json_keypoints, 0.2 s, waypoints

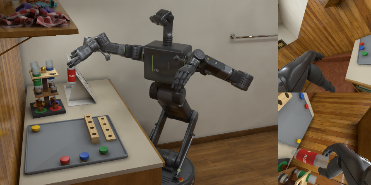R 565 -338 1180, 29 -78 -55, 94 34 1, 39, tips 15 19 124, 24 73 125, 6 73 125, -10 43 56, -22 42 51. L 498 289 1135, 50 0 -87, -87 0 -50, 96, tips 15 12 123, 21 -106 124, 4 -106 125, -13 -107 122, -28 -104 102. Base. Camera 1766 796 1665, -80 -46 -38, -50 86 1
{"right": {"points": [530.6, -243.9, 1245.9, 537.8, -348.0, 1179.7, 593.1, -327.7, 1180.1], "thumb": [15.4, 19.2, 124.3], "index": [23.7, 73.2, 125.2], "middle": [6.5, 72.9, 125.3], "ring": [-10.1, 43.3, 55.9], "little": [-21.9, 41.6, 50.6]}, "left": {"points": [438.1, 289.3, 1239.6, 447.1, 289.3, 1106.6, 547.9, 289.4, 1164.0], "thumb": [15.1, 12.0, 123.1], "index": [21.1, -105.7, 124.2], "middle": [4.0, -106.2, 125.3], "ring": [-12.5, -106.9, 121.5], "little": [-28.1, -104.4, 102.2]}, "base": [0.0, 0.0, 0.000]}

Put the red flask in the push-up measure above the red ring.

{"right": {"points": [537.6, -287.5, 1277.8, 539.6, -390.5, 1212.3, 582.5, -380.5, 1212.8], "thumb": [16.5, 39.9, 119.6], "index": [22.6, 62.9, 123.3], "middle": [6.2, 62.2, 122.3], "ring": [-10.4, 42.7, 56.1], "little": [-21.4, 41.2, 51.5]}, "left": {"points": [438.2, 289.3, 1239.6, 447.2, 289.3, 1106.6, 548.0, 289.3, 1164.0]}, "base": [-0.2, 0.1, 0.000]}
